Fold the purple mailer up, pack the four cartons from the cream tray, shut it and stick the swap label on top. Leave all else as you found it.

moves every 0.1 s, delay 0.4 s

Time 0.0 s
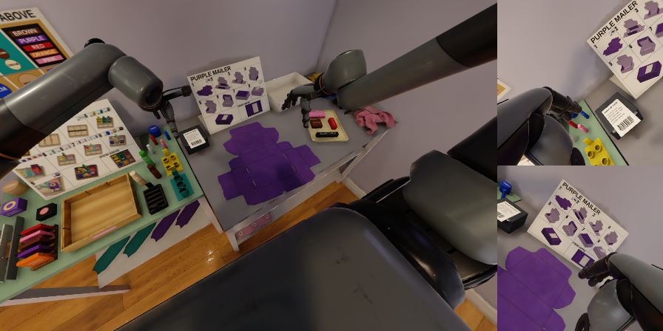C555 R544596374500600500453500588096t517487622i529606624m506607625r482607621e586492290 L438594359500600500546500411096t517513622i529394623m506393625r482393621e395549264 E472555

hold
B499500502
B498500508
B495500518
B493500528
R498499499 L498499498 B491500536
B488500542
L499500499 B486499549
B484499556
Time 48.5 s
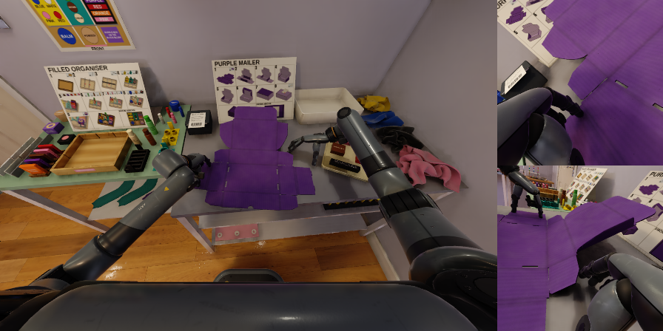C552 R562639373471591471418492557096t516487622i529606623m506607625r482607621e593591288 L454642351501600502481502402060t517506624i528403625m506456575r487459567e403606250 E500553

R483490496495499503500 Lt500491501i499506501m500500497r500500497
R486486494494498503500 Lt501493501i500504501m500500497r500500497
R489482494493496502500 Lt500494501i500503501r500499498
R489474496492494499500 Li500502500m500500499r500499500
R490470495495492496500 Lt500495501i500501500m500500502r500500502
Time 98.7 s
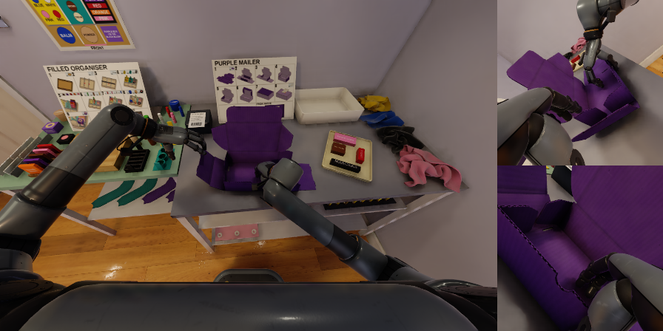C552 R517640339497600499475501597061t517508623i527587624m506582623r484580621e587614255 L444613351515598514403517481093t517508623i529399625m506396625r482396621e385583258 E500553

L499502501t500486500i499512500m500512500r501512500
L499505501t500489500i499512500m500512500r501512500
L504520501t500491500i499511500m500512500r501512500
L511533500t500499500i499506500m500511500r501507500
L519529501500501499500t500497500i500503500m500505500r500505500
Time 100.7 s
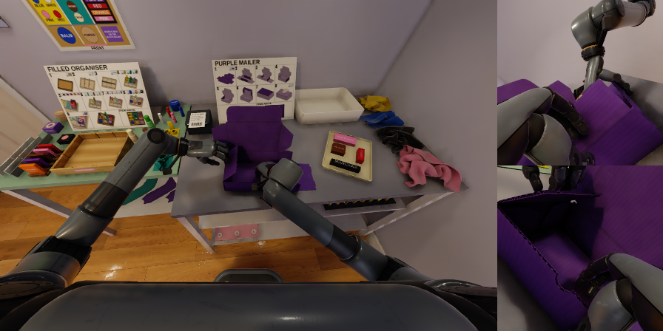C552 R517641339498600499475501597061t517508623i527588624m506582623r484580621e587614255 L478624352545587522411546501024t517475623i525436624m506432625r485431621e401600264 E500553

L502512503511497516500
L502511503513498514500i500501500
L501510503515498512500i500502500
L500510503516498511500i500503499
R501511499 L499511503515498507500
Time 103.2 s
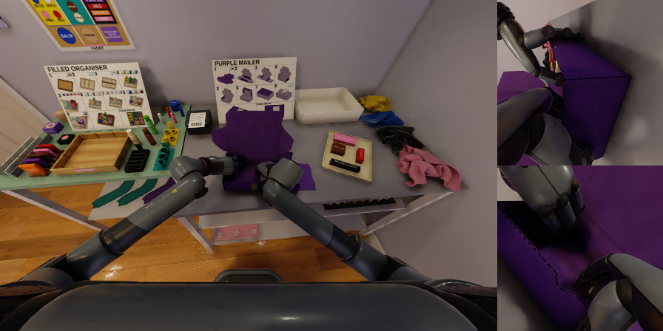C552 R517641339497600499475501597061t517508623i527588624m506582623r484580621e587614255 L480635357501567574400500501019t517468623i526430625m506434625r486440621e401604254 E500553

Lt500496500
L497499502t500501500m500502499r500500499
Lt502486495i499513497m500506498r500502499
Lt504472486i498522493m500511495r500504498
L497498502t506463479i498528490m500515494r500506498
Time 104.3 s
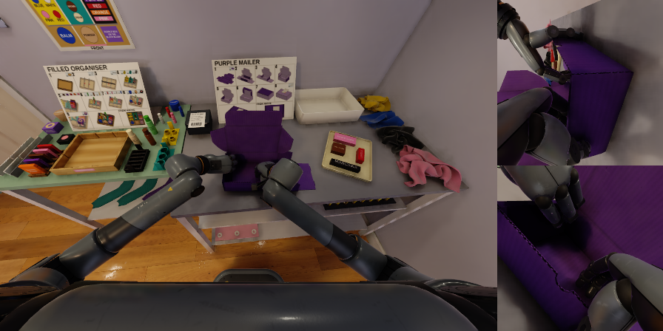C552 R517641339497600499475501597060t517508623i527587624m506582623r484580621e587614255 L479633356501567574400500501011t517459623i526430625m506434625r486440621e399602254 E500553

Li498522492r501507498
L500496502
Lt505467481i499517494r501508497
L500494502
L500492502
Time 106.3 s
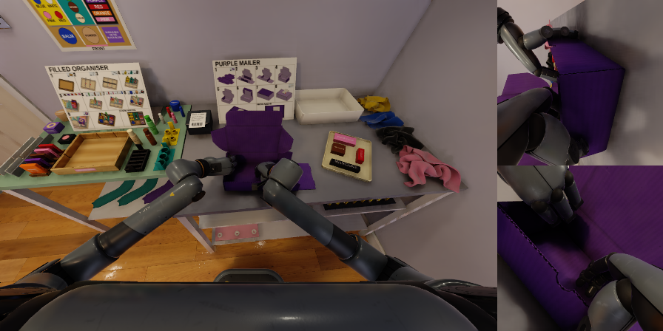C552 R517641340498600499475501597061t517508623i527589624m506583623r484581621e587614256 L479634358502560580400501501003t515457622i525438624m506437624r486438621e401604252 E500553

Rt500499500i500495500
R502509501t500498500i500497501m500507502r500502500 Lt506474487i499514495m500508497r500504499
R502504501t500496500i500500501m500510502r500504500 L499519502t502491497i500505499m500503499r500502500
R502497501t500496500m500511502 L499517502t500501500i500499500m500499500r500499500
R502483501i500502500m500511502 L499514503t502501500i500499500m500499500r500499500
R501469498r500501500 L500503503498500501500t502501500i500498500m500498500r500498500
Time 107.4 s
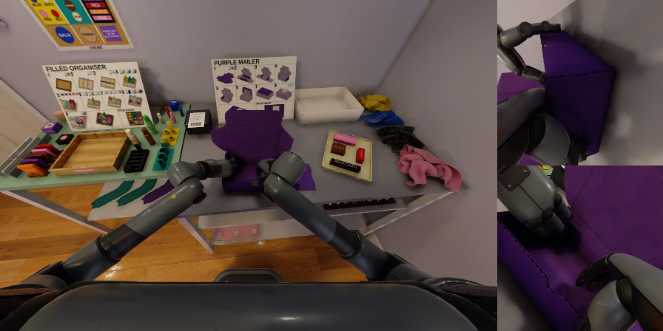C552 R518631337498600496474504597075t517502624i528590625m506597626r483591621e588613258 L479637357500564577400500501009t513461622i525436624m506436624r486436621e400603252 E500553

R519489499507487497500 L504479501481499500500i500497500m500496500
R519489499507487497500 L506484499482497499500i500502500m500501500
R519489499506487497500 L510489496482495499500
R519489499506487498500 L513495493482493498500
R518488500507487498500 L516499491483492498500
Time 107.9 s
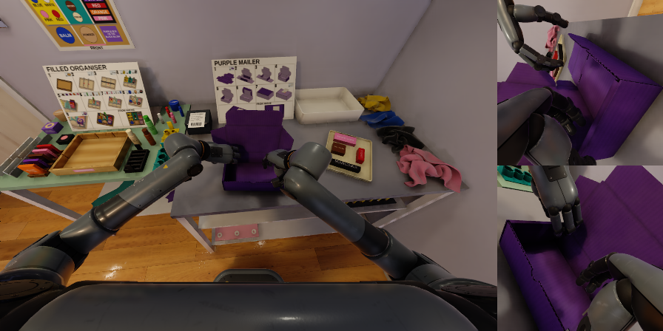C552 R528619335504600508452495588073t517502624i528591625m506592625r483591621e601606254 L481624357500585553400500500046t516483623i527419624m506420624r485422621e400595269 E500553

R518488499507487497500 L516503490484491498500
R517489500506488497500 L517504490485490498500
R510493500504493499500 L516510491485491498500
L513518492487492498500
L507531495492495499500
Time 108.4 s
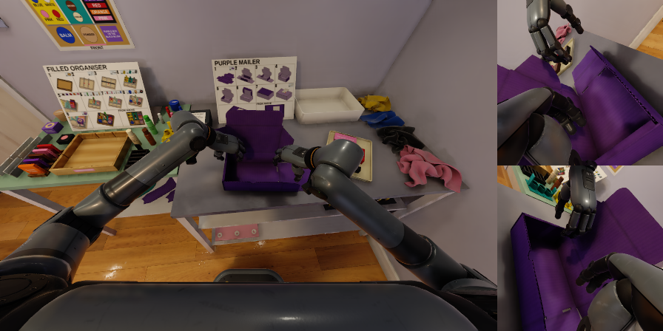C552 R538612335505597522431487572073t517502624i528591625m506592625r483591621e612598247 L487621352499598522401501488046t516485623i526421625m506422625r485421621e406594278 E500553

R499500500500500499500 L501540498
R499500500 L499537499
L500528500
L500519500
L500513500
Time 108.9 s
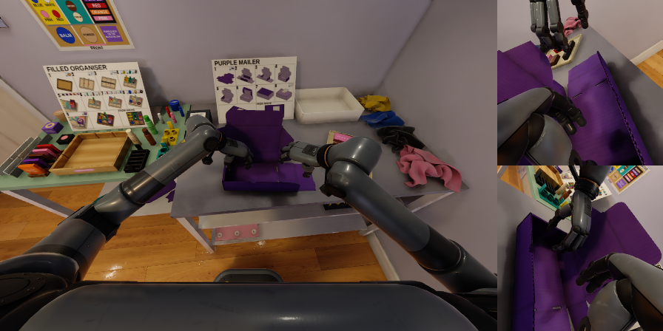C552 R541610335505596527425486564073t517502624i528591625m506592625r483591621e614595245 L494632348500600500403500475046t516485623i526421625m506422625r485421621e411599278 E500553

L499512500
Lt501500501
L498512500m500498501
R501501502 Li500498501
Lm500497501
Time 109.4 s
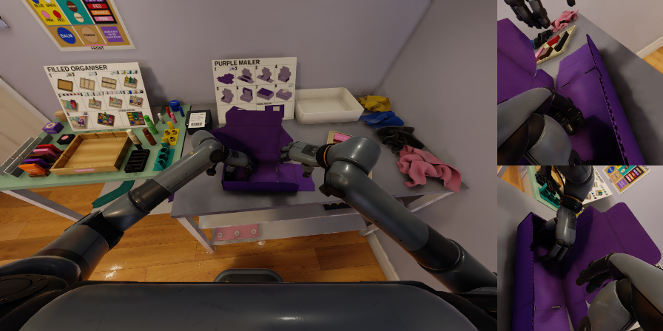C552 R541610336506596528425486564073t517502624i528591625m506592625r483591621e614595246 L494641349501600501403501475046t516485623i526423624m506423624r485421621e412601278 E500553

R500501502t500498500i500502500m500494499r500499500
Rt500494500i501507500m500474490r501484497 Li500497501m500496501
Rt500489499i501511499m500460473r503459481
Rt500488499i501511499m500462458r503453457 Lt502500501
Rt501491499m500478466r502469452 Li500496500m500497500
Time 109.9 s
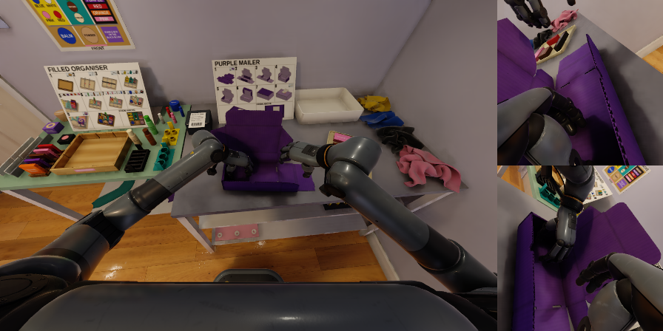C552 R541610336506596528425486564073t517502624i528591625m506592625r483591621e614595246 L494641349500600501403501475045t516485624i526423625m506423625r485421621e412601278 E500553

Rt500495499r500489470
Rm500498493 Lt502500500
Rm500500495r500500495
R500500504m500500496 L498513499i500496501
R501497515506499496500
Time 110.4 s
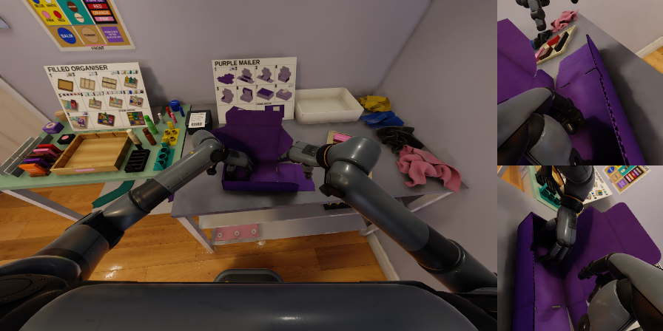C552 R541610336506596528425486564070t517488622i529605624m506545582r487541575e614595246 L494641349500600501403500475046t516485624i526423625m506421625r485421621e412600278 E500553

R503495527512498492500m500500499 Lm500499501
R508496532515498491500 Li500495500
R514499531514499492500 Lm500501500
R522501524509499495500
R526502518 Lt502500500
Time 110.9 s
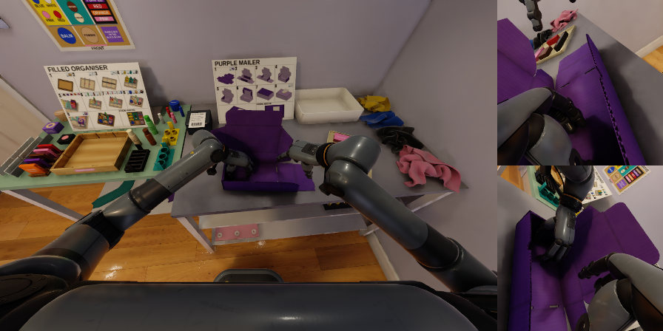C552 R542609340509594534424485563071t517487622i529605624m506544576r487540567e614595249 L494641349500600501403501475047t517485624i526423625m506420625r485421621e412600278 E500553

R524501518 Li500496501
R519501522 Lm500502500
R512501524 Lm500502501
R506501523
R502502520
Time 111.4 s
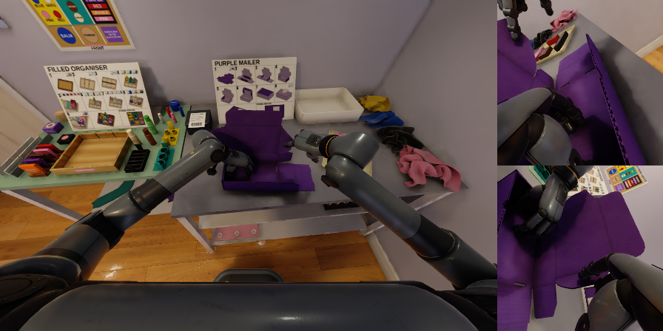C552 R552607353517585549421482558072t517487622i529606624m506544575r487540567e617592249 L494641349500600501403500475048t517485623i526421624m506420624r485421621e412600278 E500553

R500502517 Lt502500501
R499501511
R499501503
R500503488
R501504476499501500500 Lm500500499
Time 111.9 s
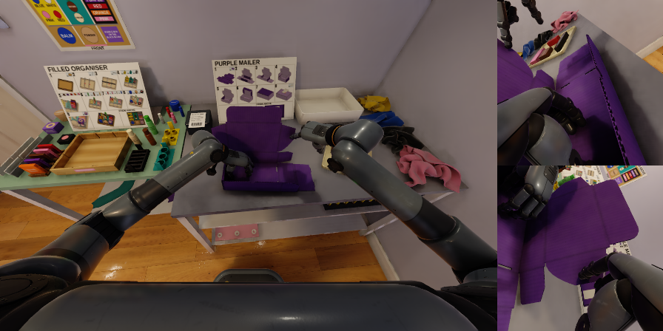C552 R557607364517585549421483558071t517487622i529605624m506544575r487540567e616590257 L494641349501600501403501475047t517485623i526422625m506422625r485421621e412601277 E500553

R504506477496503503500
R507510485492504506500e502501486 Lt502500500
R509511494489505507500
R510510500488505508500
R511510503488505508500
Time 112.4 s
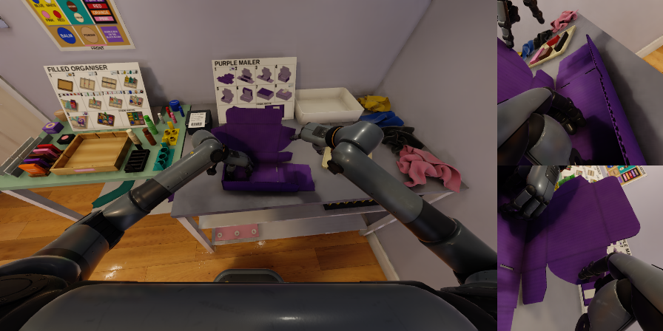C552 R557608358517586548421482559071t517487622i529605624m506544575r487540567e617590250 L494641349500600501403501475047t517485624i526421625m506422624r485421621e412600278 E500553

R510510503488505507500
R506506502493504505500 Li500497500m500500501
hold
hold
hold
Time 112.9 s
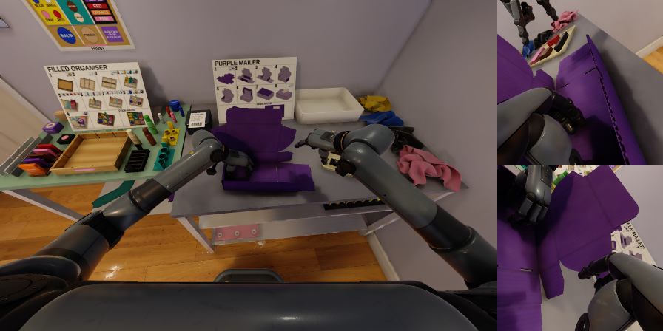C552 R562614355508596528430485570071t517487622i529605624m506544575r487540567e618589250 L494641349501600501403501475047t517485624i526421625m506422624r485421621e412600278 E500553

R502516520494503503500
R503530538489506507500
R499535542488507509500
R493534534490506507500
R485527515494502504500 L497513499m500499500
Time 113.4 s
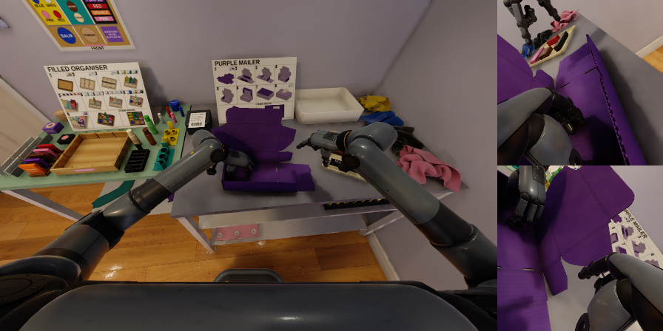C552 R563615356505597524433486572071t517487622i529605624m506544575r487540567e617590253 L494641349500600501403501475047t517485624i526421625m506422625r485421621e412601278 E500553

R480519497496497501500
R492510486494492500500 L498513499
R506503482491488500500
R509502481491486503500
R503504479493487505500
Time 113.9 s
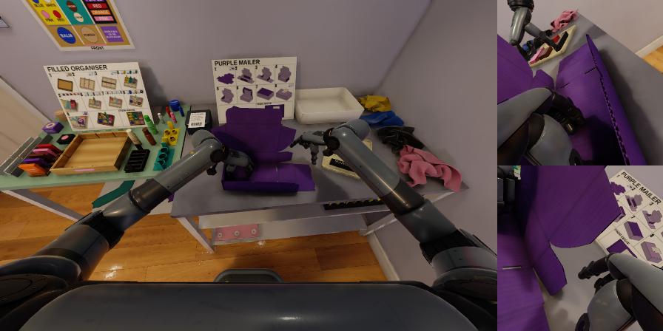C552 R559631369495600506440492580071t517487622i529605624m506544575r487540567e608595266 L494641348500600501403501475047t517485624i526421624m506422624r485421621e412600277 E500553

R494505477497491504500
R486506477502496501500
R478506479505501498500
R473506482505505496500
R469505490505505496500
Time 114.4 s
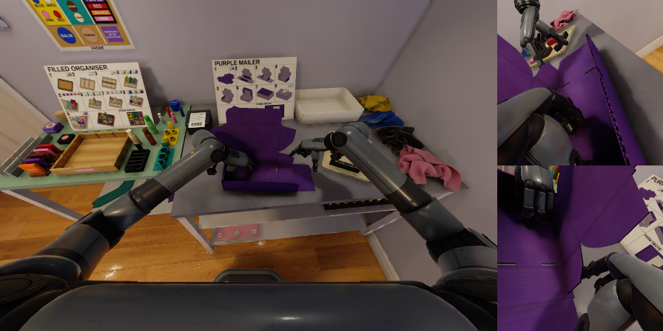C552 R559634358491599492424499565072t517487622i529606624m506544575r487540567e612592263 L494641348500600501403500475047t517485624i526421624m506422624r485421621e412600278 E500553

R467505499504503496500 L497513499i500498501
R469505508502502498500 Lt502499500
R473505513501502499500
R481504513
R489503512i500502499 Lt502499501
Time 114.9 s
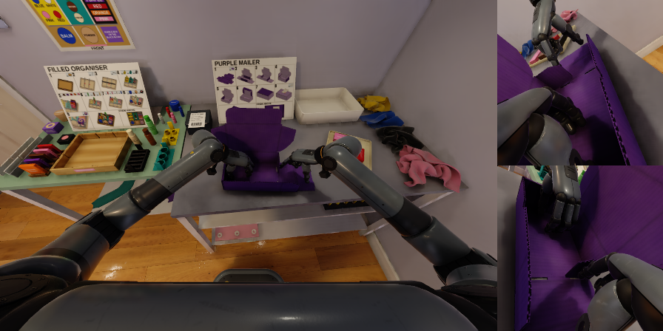C552 R546636349496600501427496568071t517487622i529604624m506544575r487540567e610597257 L494641349500600501403500475047t517485624i526421624m506422624r485421621e412600278 E500553

R494503512
R495503511
R496503508i500502499
R498501504i500501499
Ri500500499
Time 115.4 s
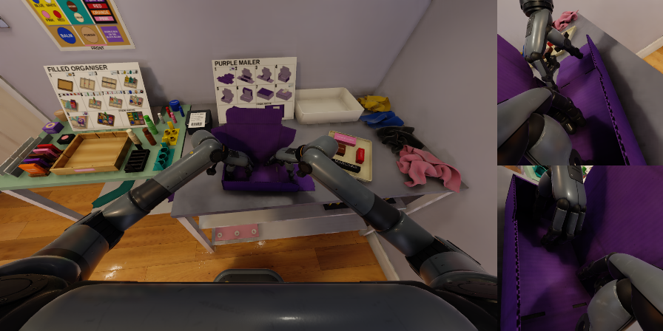C552 R535638354498600503429496570071t517487622i529604624m506544575r487540567e604600265 L494641349501600501403501475047t517485624i526421625m506421624r485421621e412600278 E500553

R502501500i500498500 Lt502500500
R507499493i499496501
R514495485i499495502 L498513499i500499500
R519486484499498500500i499494502
R522475488499494500500i500499501
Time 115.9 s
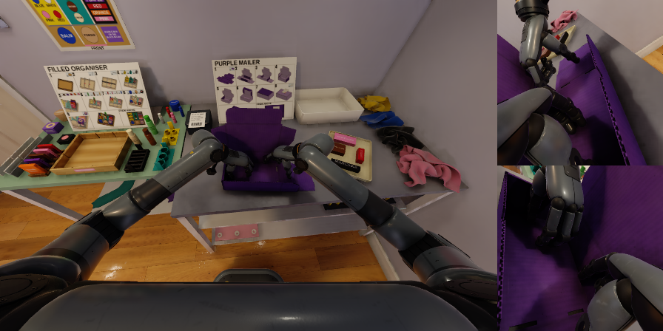C552 R534638356497600503428496570071t517487622i529604623m506544575r487540567e603600266 L494641349500600501403501475047t517484624i526421625m506421624r485421621e412600278 E500553

R521465491500489500500i500505499e519480496
R519462493500485500500i501507499 L498513499
R511475496499489500500
hold
hold
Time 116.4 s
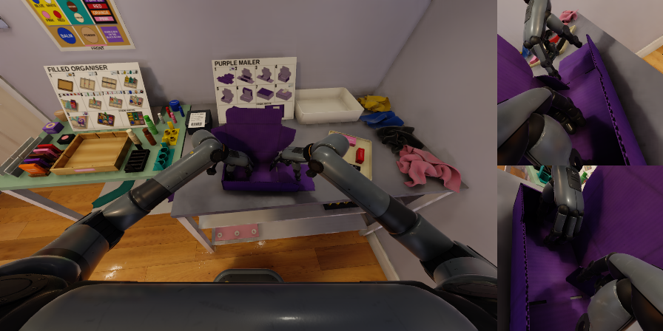C552 R543629348497600503424496565068t517487622i528599625m506544575r487540567e612594259 L494641349500600501403501475047t517485624i526421625m506421624r485421621e412600278 E500553

hold
hold
hold
hold
R515500485499493500500 Lm500501500
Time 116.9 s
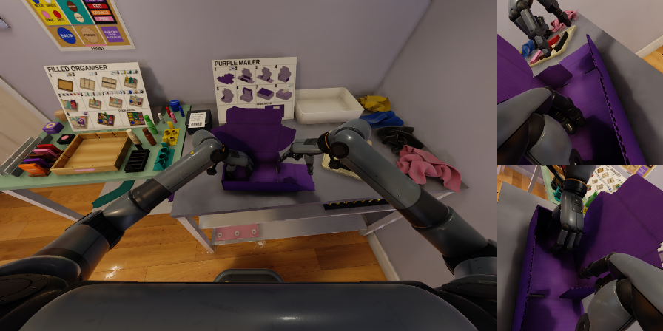C552 R547620346497600502417497556071t517487622i529605624m506544575r487540567e615590260 L494641348500600501403501475047t517485624i526421625m506421624r485421621e412600278 E500553

R530500468499487500500
R534500462500485500500 Lt501500500
R531502463500485500500 L498513499i500500501
R519512469499487500500
R505522476498490499500 L497513499
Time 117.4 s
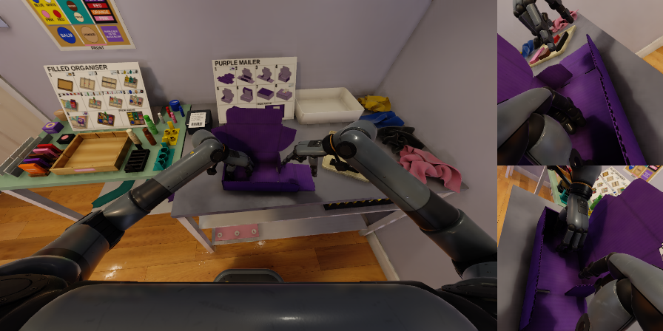C552 R553620339497600502412497547071t517487622i529605624m506544575r487540567e619586253 L494641348500600501403500475047t517485624i526421625m506421624r485421621e412600278 E500553

R496528486499494499500 Lm500499500
R493529495500498500500 Lt501498500i500498500
R499521509502501502500
R505510522503503502500
R502505527502505501500
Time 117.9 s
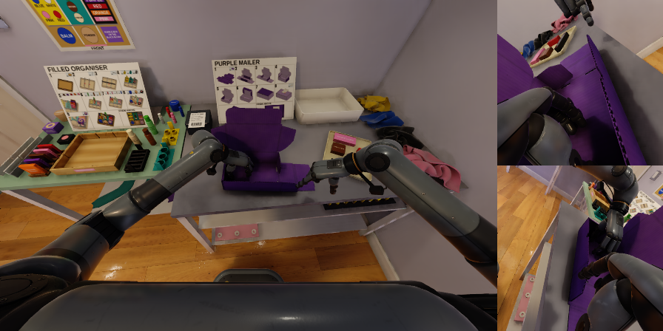C552 R561628324498600501404498528071t517487622i529605624m506544575r487540567e623583239 L494641349501600501403501475047t517486623i526422625m506422624r485421621e412601278 E500553

R495505528500507501500
R488506526498507501500i500501500
R482506524496506500500
R477506519496506500500
R472506513496505500500
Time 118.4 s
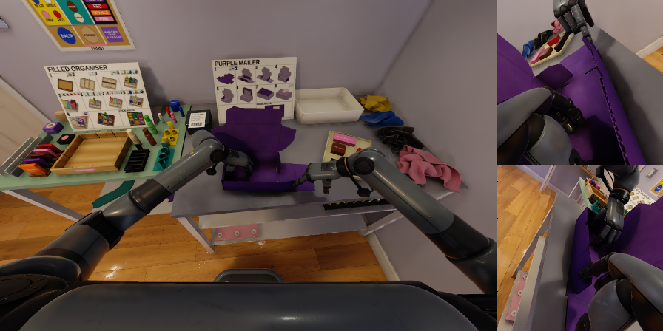C552 R560634334495600504406494535071t517487622i529605624m506544575r487540567e619588245 L494641349501600501403501475047t517485623i526421625m506421624r485421621e412601278 E500553

R470505505495503501500i500503499
R470505499495502501500i500504499
R473504493494501501500 Lt502498501
R478503489494500500500i500503499
R484502488496500500500i500503499
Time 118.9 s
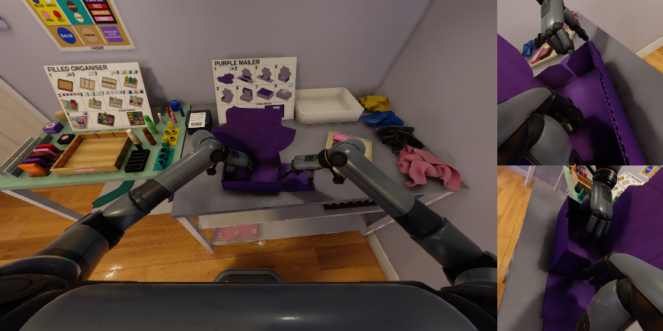C552 R547637341494600496410497543070t517487622i529603624m506544575r487540567e613594256 L494641348501600501403501475047t517485623i526421625m506421624r485421621e412601277 E500553

R488502489497500500500 Li500500501
R494502493i500502499 L498513499i500500501
Li500499500
R500501502 Lt501499500i500499500
R501501504
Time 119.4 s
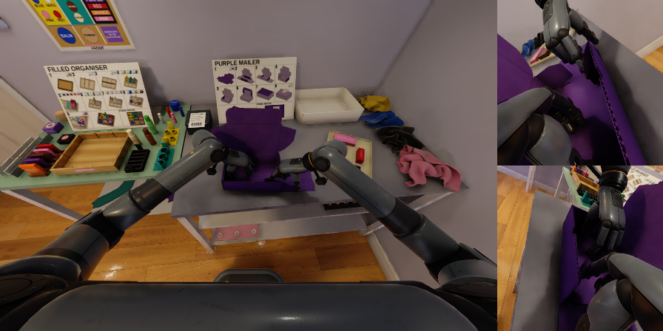C552 R536638335494599488411500545072t517487622i529607623m506544575r487540567e610597258 L494641349500600501403500475047t517485624i526421625m506421624r485421621e412600278 E500553

R507499510502500500500i500502499
R515495517503500500500
R520485516504501500500
R520474511505502501500i500503499e509492495
R517463504504503501500i500503499e510490494
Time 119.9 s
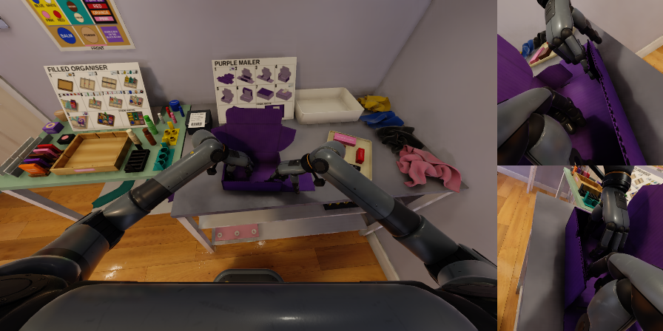C552 R537638336494599489411500545071t517487622i529604624m506544575r487540567e610596258 L494641348500600501403500475047t517485624i526421625m506421624r485421621e412600278 E500553

R512458500501504500500i500502499
R506474500
R501492501 L497513499
hold
hold
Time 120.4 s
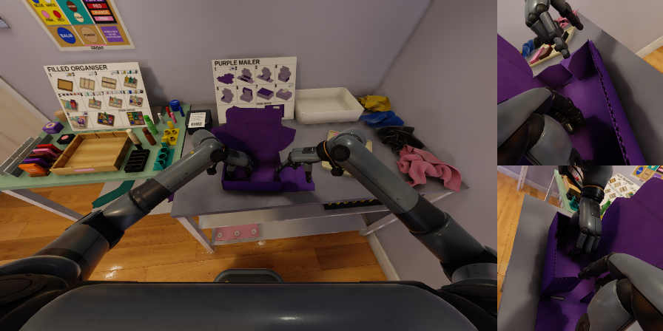C552 R546621340493600496413496549071t517487622i529604624m506544575r487540567e615591257 L494641349500600501403501475047t517485624i526422625m506421624r485421621e412600278 E500553

Lt501498500
hold
hold
R512506511503493502500t500505502i500497500 Li500501500
R524512520506486504500t500511502i499491500
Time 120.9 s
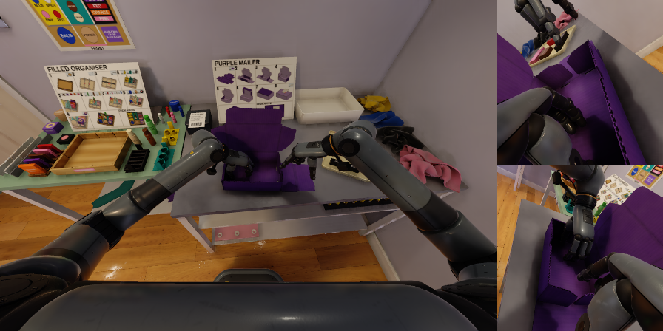C552 R546619339493600496413496549069t517487622i529601625m506544575r487540567e616590257 L494641349500600501403501475047t517485624i526421625m506421624r485421621e412600278 E500553

R529517523506484505500t500511502i499491500 Li500501500
R529522521506485504500t500510500i499494498 Lt501499500
R524532516504490503500t500509496i499494493 L498513499
R517540511502495501500t500510491i499490487
R511534507t500513485i499489485
R506522504t501510494i500498500m500500499r500500499
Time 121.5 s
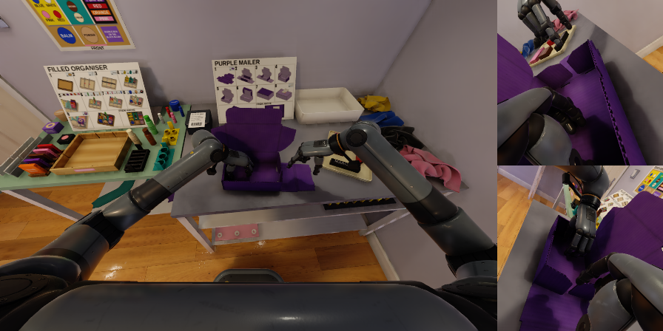C552 R556624347488599502406488531053t517497624i528591626m506544575r487540567e614590260 L494641348500600501403500475047t517485624i526421625m506421624r485421621e412600278 E500553

R503512502t501514497i499490499m500500497r500500497
R501506502t500501496i500499496m500499500r500500499
R500507502t500504499i500494497m500500499
R500510502t501512496i499489496m500500498r500500498
R500510501t500497500i500501498m500500501r500500501 Lm500500501
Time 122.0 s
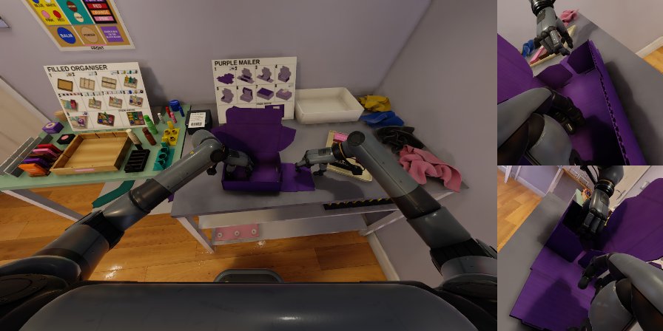C552 R564640351486599504404486523031t517515612i527580615m506544575r487540567e611594261 L494641348500600501403501475047t517485623i526422624m506422624r485421621e412600278 E500553

R500509501t500494497i501506497m500500502
R500508501
R501509501499500500500t499492499
R501508501t499492500
Rt499492501 Lt502498501i500501501
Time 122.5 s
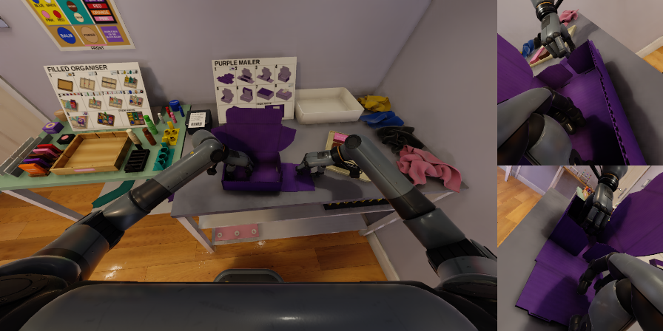C552 R564643351486599504404486524017t518523609i526571609m506543574r487540565e611595261 L494641348500600501403501475047t517485623i526422624m506422624r485421621e412600278 E500553

Rt499491501
Rt499491500
Rt498491500 Li500501500
R501506501t498491500
R499504501t498491500
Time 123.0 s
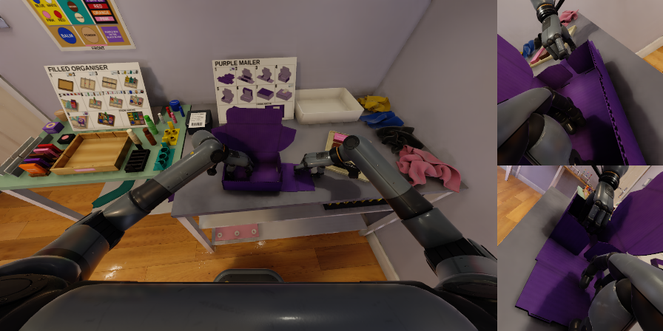C552 R564644352487599504404487524025t518519607i527577609m506544575r487540566e611595262 L494641349501600501403501475047t517485624i526421625m506421625r485421621e413601278 E500553

R497505501t499491499 Lm500501500
R495505501t499493499
R496505501 Lt502499500
Rt500498498 Lm500500499
R499506501 Li500501499
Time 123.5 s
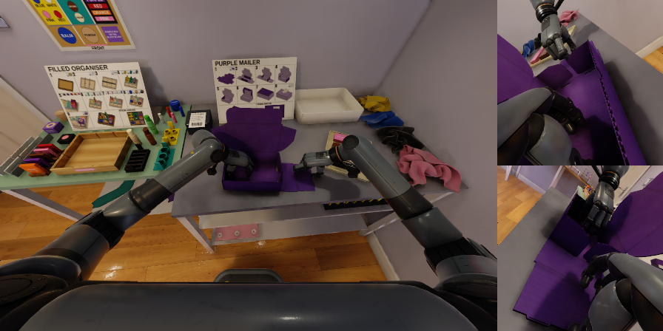C552 R563643352487599503404487524030t517514609i527577609m506544575r487540566e610595262 L494641349500600501403501475047t517485624i526422625m506422625r485421621e412600278 E500553

Rt501500498
R498505501t501501498 L497513499t502498499
R498501501500500502500t501501498 Li500501500
R497496501t501501498 Lm500500501
R498491501500500502500t501501498 Li500501501
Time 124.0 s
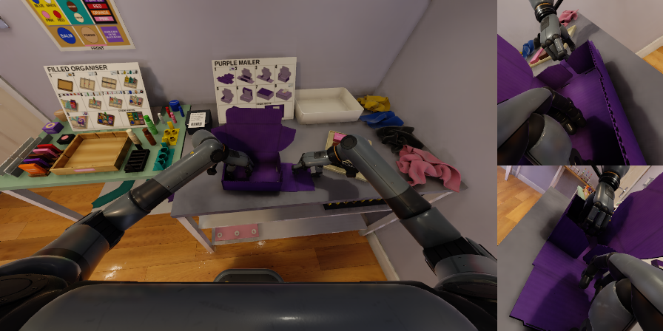C552 R561643352487599504404487524033t516511609i527577609m506544575r487540566e610595262 L494641349500600501403500475047t517485624i526422624m506422624r485421621e412600278 E500553

R498487501t500501499 Lt501497501
R497482502500500502500
R495476502501500503500
R492475502501500503500
R490476501500500503500t500499500 L498513499
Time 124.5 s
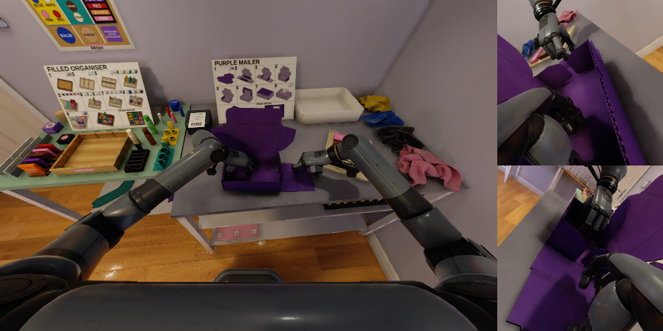C552 R560640351485599504404485523029t518515608i527577609m506544575r487540566e611595261 L494641348501600501403501475047t517486623i526422624m506422624r485421621e412601277 E500553

R488476502500500503500
R486478503500500502500
R485480503500499502500
R483481502500498503500
R480485501500498502500 Lm500499500
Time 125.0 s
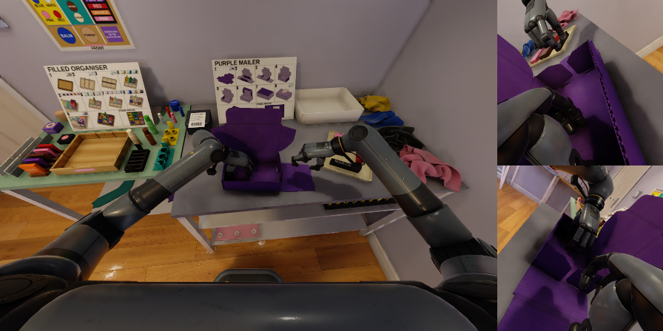C552 R556627351480598505405479523029t517515608i527577609m506544575r487540566e612593262 L494641348500600501403501475047t517485624i526422625m506422625r485421621e412600278 E500553

R479488502500498501500
R477491502
R476494502
R476498503
R476503503 Lt501497500
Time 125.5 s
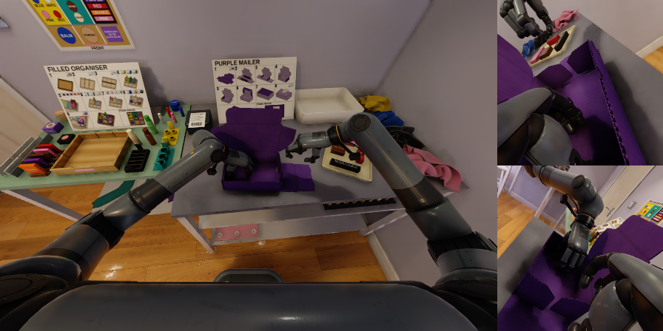C552 R546616351477597505405476521029t517515608i527577609m506544575r487540566e610592266 L494641349500600501403501475047t517485624i526422625m506422625r485421621e412600278 E500553

R477507503 Li500501501
R478511502
R481516502
R485519502
R487515502
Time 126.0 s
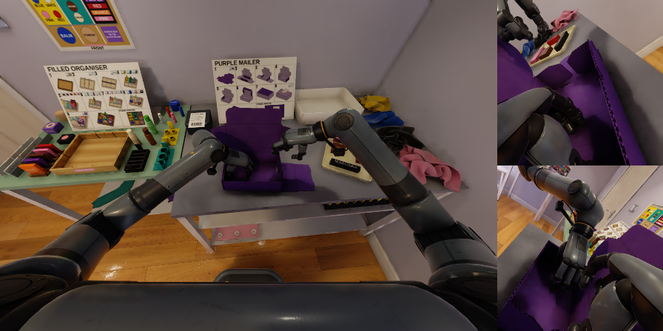C552 R533614352476597505405476520029t517515608i527577609m506544575r487540566e606594271 L494641348500600501403501475047t517485624i526422625m506422624r485421621e412600278 E500553

R490507502
R502493502 Lt502496500
R516481501 Lm500501500
R528476501 Li500500499
R535477501
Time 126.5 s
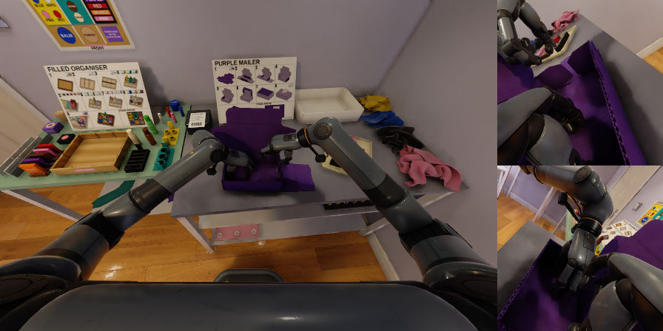C552 R524622352476597505405475520029t517515608i527577609m506544575r487540566e602597273 L494641348501600501403501475047t517485624i526422625m506421625r485421621e412601277 E500553

R541485501501500499500
R545493500502500497500
R545499500503500496500 Lt501496500
R543503501503501496500 L497513499m500499500
R541505501503501496500
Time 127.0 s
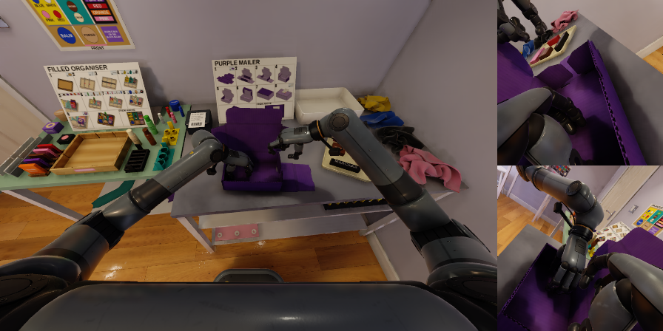C552 R537611352476597506405475520029t517515608i527577609m506544575r487540566e609591269 L494641348500600501403500475047t517485624i526421624m506422624r485421621e412600278 E500553

R539506501503501496500 Li500501501
R524504501502500497500 Lm500500501
hold
hold
hold
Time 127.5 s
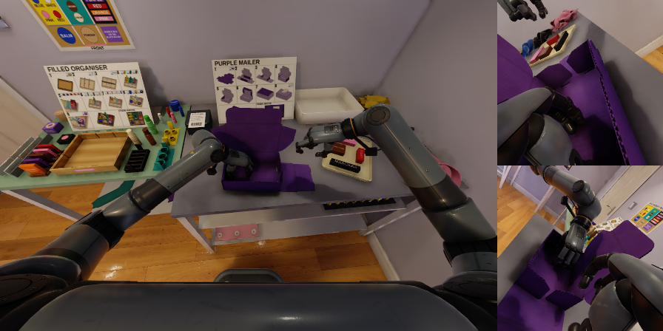C552 R561611351483598513404481520029t517515608i527577609m506544575r487540566e616587260 L494641348500600501403500475047t517485623i526421624m506421624r485421621e412600278 E500553

R500523502497501500500
R500544501495501500500
R500552500494501500500
R500551500495501499500 Li500501500
R500546499496501499500 L498513499t501497500
